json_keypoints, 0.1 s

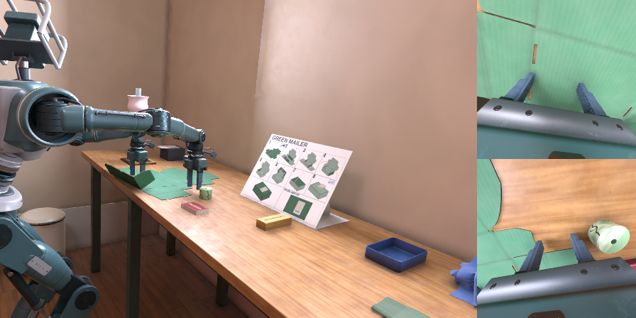R 603 -212 810, 0 -3 -100, -2 -100 3, 54. L 504 94 795, 1 0 -100, -2 -100 0, 83. Base. Camera -311 -1382 1226, 69 70 -19, 72 -69 8
{"right": {"points": [603.3, -208.5, 929.6, 603.8, -175.2, 808.5, 602.6, -248.9, 810.7]}, "left": {"points": [503.2, 93.9, 914.8, 502.8, 42.4, 794.7, 504.9, 145.8, 794.9]}, "base": [0.0, 0.0, 0.000]}

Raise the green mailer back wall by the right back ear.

{"right": {"points": [606.2, -208.4, 926.1, 606.4, -175.2, 805.0, 605.1, -248.8, 807.2]}, "left": {"points": [503.3, 94.1, 896.9, 501.9, 44.2, 776.1, 504.8, 148.1, 777.8]}, "base": [0.1, -0.1, 0.000]}
